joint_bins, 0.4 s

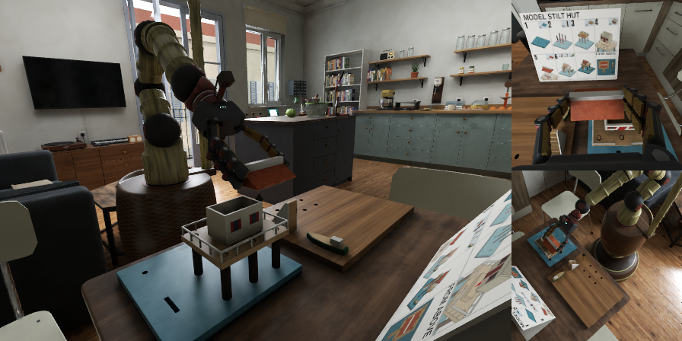R joints 5 -46 85 81 62 13 111, 645 -3 950, 81 12 -58, 14 -99 0, 99. Torso joints 50. Camera 1006 -272 1062, -79 56 -25, 58 81 -3

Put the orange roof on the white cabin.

153 130 132 123 155 147 87 180 129
